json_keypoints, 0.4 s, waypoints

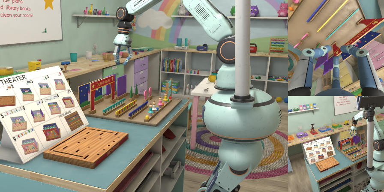R 575 -87 249, 5 12 -99, 94 33 9, 29, tips 0 -23 147, 19 11 146, -19 11 146. Base. Camera -120 1361 476, 35 -90 -25, -93 -36 2
{"arm": {"points": [568.0, -100.5, 368.3, 551.6, -94.6, 247.1, 597.6, -78.5, 251.5], "thumb": [0.0, -23.5, 146.6], "index": [19.0, 11.0, 145.9], "middle": [-19.0, 11.0, 145.9]}, "base": [0.0, 0.0, 0.000]}

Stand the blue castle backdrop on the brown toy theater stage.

{"arm": {"points": [697.1, -35.0, 313.3, 683.5, -20.4, 192.2, 734.1, -18.5, 197.5], "thumb": [0.0, -24.0, 146.7], "index": [20.4, 11.6, 146.3], "middle": [-20.4, 11.6, 146.3]}, "base": [-0.1, 0.0, 0.000]}
